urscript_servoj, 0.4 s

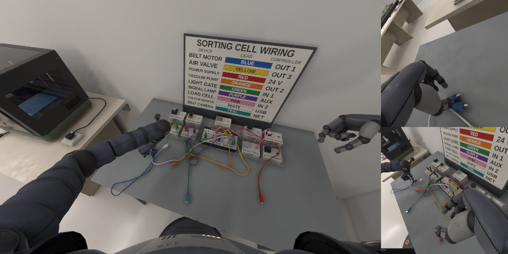R joints -10 133 -39 100 15 68 124, 343 -411 1158, -41 64 -65, 91 36 -23, 16, tips 15 25 124, 15 69 125, 7 44 75, -10 40 66, -22 39 59. L joints 49 25 -74 78 39 -113 153, 500 228 832, 0 0 -100, 24 -97 0, 11, tips 15 -28 124, 15 -65 125, 7 -43 74, -9 -40 66, -21 -39 59. Torso joints 790. Base. Head 0 50. Camera 127 0 1496, 64 0 -77, 0 -100 0
servoj([-0.1698, 2.3262, -0.6855, 1.7462, 0.2683, 1.1836, 2.1683]) # right
rq_move(212) # right
set_thumb([0.015, 0.025, 0.124]) # right
set_index([0.015, 0.069, 0.125]) # right
set_middle([0.007, 0.044, 0.075]) # right
set_ring([-0.010, 0.040, 0.066]) # right
set_little([-0.022, 0.039, 0.059]) # right
servoj([0.8566, 0.4379, -1.2832, 1.3610, 0.6733, -1.9779, 2.6662]) # left
rq_move(226) # left
set_thumb([0.015, -0.028, 0.124]) # left
set_index([0.015, -0.065, 0.125]) # left
set_middle([0.007, -0.043, 0.074]) # left
set_ring([-0.009, -0.040, 0.066]) # left
set_little([-0.021, -0.039, 0.059]) # left
set_torso([0.790])
set_base([0.000, 0.000, 0.0000])
set_head([0.0001, 0.8811])

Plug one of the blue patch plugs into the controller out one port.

servoj([-0.1755, 2.3246, -0.6796, 1.7436, 0.2684, 1.1820, 2.1706]) # right
set_index([0.015, 0.068, 0.125]) # right
set_little([-0.021, 0.040, 0.058]) # right
servoj([0.8553, 0.4069, -1.3067, 1.3101, 0.6627, -1.9498, 2.6635]) # left
set_index([0.015, -0.066, 0.126]) # left
set_middle([0.006, -0.043, 0.074]) # left
set_ring([-0.009, -0.040, 0.065]) # left
set_little([-0.021, -0.039, 0.060]) # left
set_base([0.000, 0.000, 0.0003])
